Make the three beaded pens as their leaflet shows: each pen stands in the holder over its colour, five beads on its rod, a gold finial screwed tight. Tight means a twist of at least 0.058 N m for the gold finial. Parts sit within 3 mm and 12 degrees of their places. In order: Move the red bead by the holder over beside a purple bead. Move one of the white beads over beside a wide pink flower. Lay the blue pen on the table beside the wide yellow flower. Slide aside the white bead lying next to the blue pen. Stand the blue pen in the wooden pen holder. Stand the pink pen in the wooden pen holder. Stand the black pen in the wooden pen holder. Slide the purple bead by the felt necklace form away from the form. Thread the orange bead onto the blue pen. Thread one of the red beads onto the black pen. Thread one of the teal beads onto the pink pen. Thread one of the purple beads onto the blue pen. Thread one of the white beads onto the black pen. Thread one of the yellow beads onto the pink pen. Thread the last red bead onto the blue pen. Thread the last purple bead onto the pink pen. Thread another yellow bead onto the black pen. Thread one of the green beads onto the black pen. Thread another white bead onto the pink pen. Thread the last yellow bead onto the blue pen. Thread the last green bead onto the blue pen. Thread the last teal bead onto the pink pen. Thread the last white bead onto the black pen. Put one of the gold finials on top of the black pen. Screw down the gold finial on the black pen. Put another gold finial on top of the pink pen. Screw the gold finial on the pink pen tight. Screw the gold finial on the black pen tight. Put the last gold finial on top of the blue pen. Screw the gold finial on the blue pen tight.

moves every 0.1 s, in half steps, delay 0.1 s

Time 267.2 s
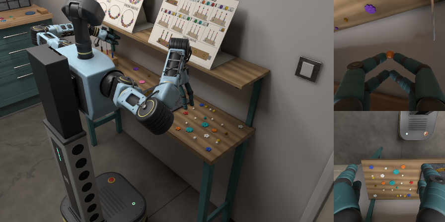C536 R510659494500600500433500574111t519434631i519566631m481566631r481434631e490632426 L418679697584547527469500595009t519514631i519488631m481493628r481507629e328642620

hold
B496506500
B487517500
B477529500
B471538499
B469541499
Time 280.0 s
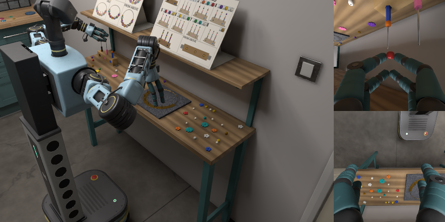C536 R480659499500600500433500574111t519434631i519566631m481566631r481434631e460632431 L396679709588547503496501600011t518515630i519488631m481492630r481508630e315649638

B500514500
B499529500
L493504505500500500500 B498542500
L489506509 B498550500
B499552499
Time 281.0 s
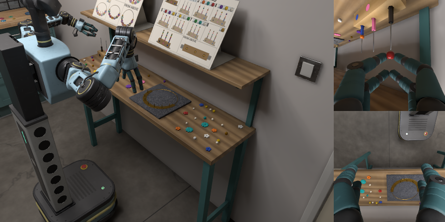C536 R456659524500600500433500574111t519434631i519566631m481566631r481434631e436632455 L373679734588547503496501600011t518515630i519488631m481492630r481508630e292649663

hold
hold
hold
hold
hold
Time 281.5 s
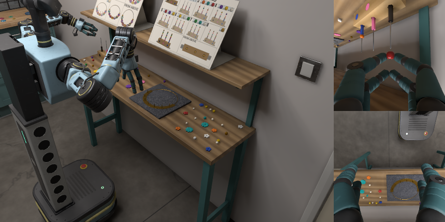C536 R457659524500600500433500574111t519434631i519566631m481566631r481434631e436632455 L373679733588547503496500600011t518515630i519488631m481492630r481508630e292649662

hold
hold
L536496524
L563496549
L564498547
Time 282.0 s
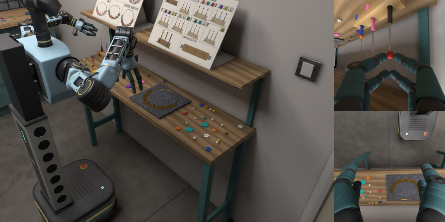C536 R457659524500600500433500574111t519434631i519566631m481566631r481434631e436632455 L375678736588547503496500600011t518515630i519488631m481492630r481508630e298650665

L541498528502500500500
Lt500497499i500505498m500502499r500498499
Lt500497500m500501500r500499500
hold
L500500498
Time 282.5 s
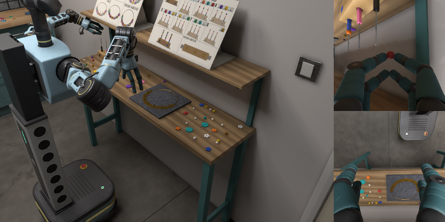C536 R457659524500600500433500574111t519434631i519566631m481566631r481434631e436632455 L382678741588547503497500600011t518515631i519489630m481493629r481507630e305651668

Lr500499499
L500500498500498500500
L501498494500492502500
L499500488498484504500
L500502484498480504500
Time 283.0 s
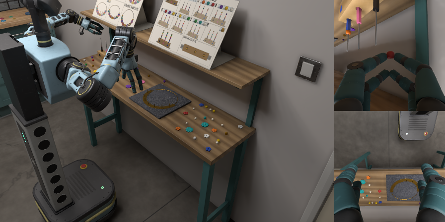C536 R457659524500600500433500574111t519434631i519566631m481566631r481434631e436632455 L383679741588547504495500600011t518515631i519489630m481493630r481507629e304651668

L502502482500476504500
L502502484500476504500
L502502484500476504500
L502502484500476504500
L502502484497476506500
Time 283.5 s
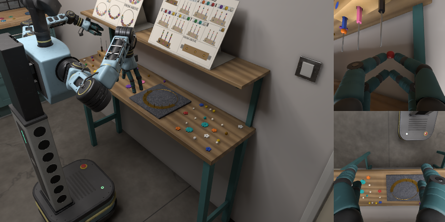C536 R457659524500600500433500574111t519434631i519566631m481566631r481434631e436632455 L383680738585550518479500598010t518515631i519489630m481493630r481507629e295649664

L502502484497476506500
L502502484498478504500
L502502484500478504500
L501502486500478504500
L501500490500484504500
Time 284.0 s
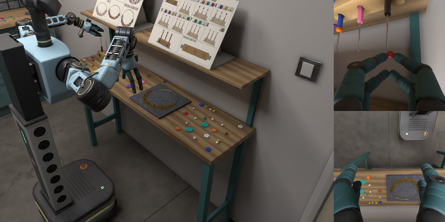C536 R457659524500600500433500574111t519434631i519566631m481566631r481434631e436632455 L383681735578554532461500592010t518515631i519489630m481493630r481507629e289648660

hold
hold
hold
hold
L500500496500500498500
L500504496i500503499
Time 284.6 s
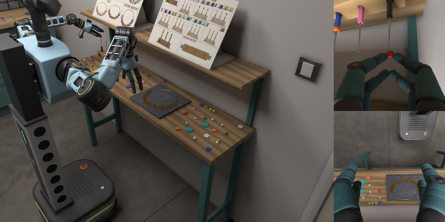C536 R457659524500600500433500574111t519434631i519566631m481566631r481434631e436632455 L383681735575555536456500590010t518515631i519489630m481493630r481507629e288647660

L500506496
L500506496
L500504496
hold
hold
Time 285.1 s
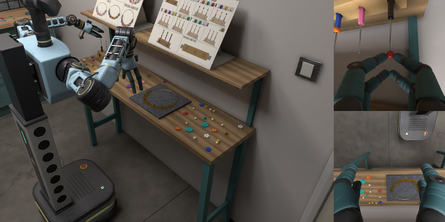C536 R457659524500600500433500574111t519434631i519566631m481566631r481434631e436632455 L384682734576554537456501590010t518515631i519489630m481493630r481507629e288647660

hold
L498518500
L498536500
L498552500
L498556498
L498554498
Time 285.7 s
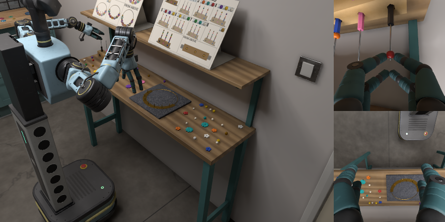C536 R457659524500600500433500574111t519434631i519566631m481566631r481434631e436632455 L383687735576554536456501590010t518515631i519489630m481493630r481507629e288648660

L498550498
L498542500
L498534500
L498522498500500502500
Li500503499
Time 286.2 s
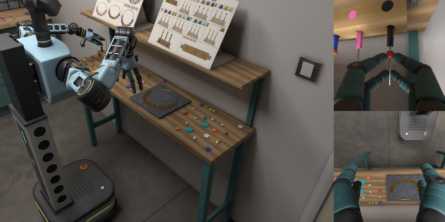C536 R457659524500600500433500574111t519434631i519566631m481566631r481434631e436632455 L383698735576554536456501590010t518515631i519489630m481493630r481507629e290650661

Lt500499500i500501500
Lt500501500i500499500m500499500r500501500
Lt500503500i500497500m500496500r500504500
Lt500505500i500495500m500494500r500506500
Lt500506500i500494500m500490501r500509501
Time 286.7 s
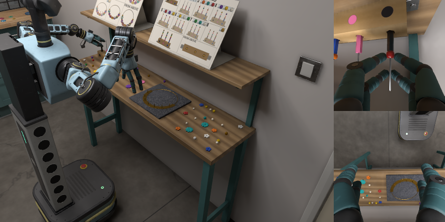C536 R457659524500600500433500574111t519434631i519566631m481566631r481434631e436632455 L383699735575555536456500590013t518516631i519487631m481492630r481508629e290650661

Lt500502500i500495500r500508501
Lm500494501r500506501
L496496498i500498500r500504501
L477494488
L458492476t500502499i500497500m500496500r500504500
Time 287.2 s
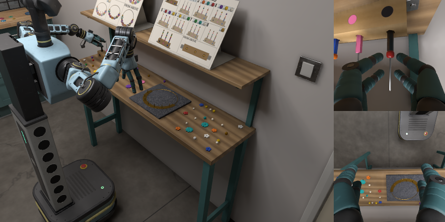C536 R457659524500600500433500574111t519434631i519566631m481566631r481434631e436632455 L383698735575555536456500590023t518520631i519481631m481482631r481518631e289650661

L450494457500506500500r500503500
L454498441500512502500t500502500
L472504421498522504500
L490508402497530506500
L509512388497538506500
